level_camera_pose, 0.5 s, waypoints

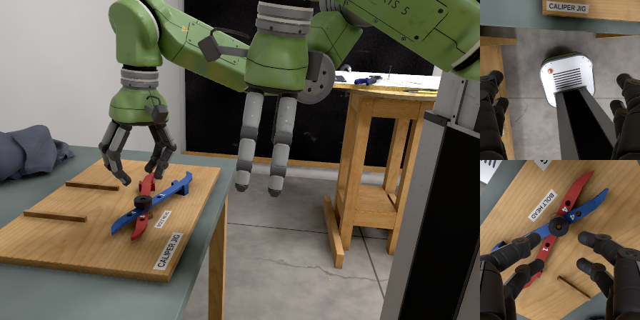R -171 251 596, -7 100 -2, -78 -7 -62, 42, tips 18 -29 147, 18 29 147, -18 29 147, -18 -29 147. L 35 154 437, -8 99 9, 10 -9 99, 126, tips 18 74 147, 18 -74 147, -18 -74 147, -18 74 147. Base. Camera 349, 1 35 94, 100 -4 0
R457563399493600498422493438042t500500500i500500500m500500500r500500500 L509539359492599509510491599126t500500500i500500500m500500500r500500500 B500500500

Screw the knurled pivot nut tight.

R460551400463592487431463437060t500491500i500509500m500509500r500491500 L509538359492599509510492599126
